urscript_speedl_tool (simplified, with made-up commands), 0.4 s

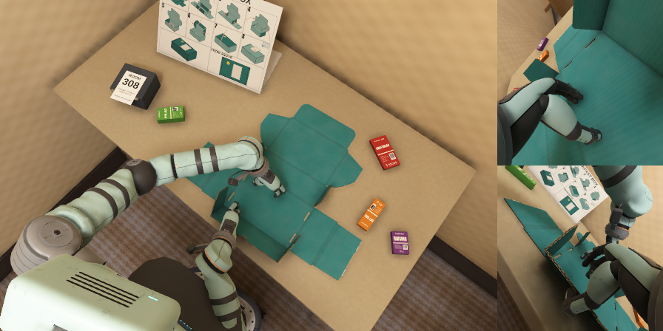R -57 1096 263, 10 95 28, 33 -30 89, 29, tips 14 10 91, 13 68 91, 5 37 63. L 44 1124 366, -13 99 6, -90 -14 42, 60, tips 13 -3 104, 18 -75 106, 3 -76 105. Base. Camera 1144, -1 93 37, 100 1 0

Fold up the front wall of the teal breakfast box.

right: speedl(in_tool([-0.049, 0.074, -0.019, 0.13, -0.06, 0.20]), a=5)
right: rq_move(171)
right: set_thumb([-0.001, 0.003, -0.002])
right: set_index([0.000, 0.000, 0.000])
right: set_middle([0.000, 0.000, 0.000])
left: speedl(in_tool([0.000, 0.000, 0.000, 0.00, 0.00, 0.00]), a=5)
left: rq_move(51)
left: set_thumb([0.000, 0.000, 0.000])
left: set_index([0.000, 0.000, 0.000])
left: set_middle([0.000, 0.000, 0.000])
set_base([0.000, 0.000, 0.000])
